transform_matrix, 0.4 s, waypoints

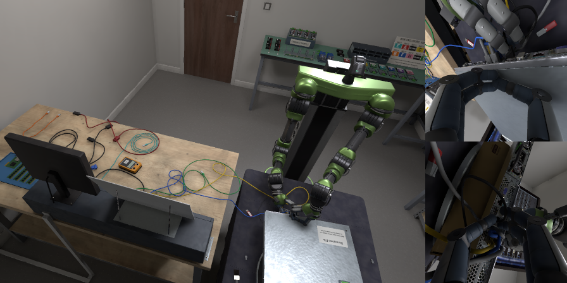R 686 -149 900, 76 64 12, -43 36 83, 1, tips 0 -8 142, 12 15 146, -12 7 143. L 728 -166 938, 6 -53 -85, 38 80 -47, 0, tips 0 3 127, 12 -6 129, -12 -4 131. Base. Camera 1465 -524 2107, -70 -11 -70, -24 97 8
right matrix: -0.490 -0.434 0.756 0.686 0.677 0.358 0.644 -0.149 -0.550 0.827 0.118 0.900; gripper: 0.001; thumb: 0.000 -0.008 0.142; index: 0.012 0.015 0.146; middle: -0.012 0.007 0.143
left matrix: -0.921 0.385 0.056 0.728 0.300 0.796 -0.526 -0.166 -0.247 -0.467 -0.849 0.938; gripper: 0.000; thumb: 0.000 0.003 0.127; index: 0.012 -0.006 0.129; middle: -0.012 -0.004 0.131
base: 0.000 0.000 0.000

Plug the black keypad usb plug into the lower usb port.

right matrix: -0.491 -0.436 0.754 0.687 0.675 0.356 0.646 -0.149 -0.550 0.826 0.119 0.901; gripper: 0.027; thumb: 0.000 -0.018 0.142; index: 0.012 0.031 0.146; middle: -0.012 0.021 0.144
left matrix: -0.922 0.384 0.055 0.727 0.301 0.796 -0.525 -0.165 -0.245 -0.467 -0.850 0.930; thumb: 0.000 0.004 0.128; index: 0.012 -0.004 0.130; middle: -0.012 -0.005 0.131
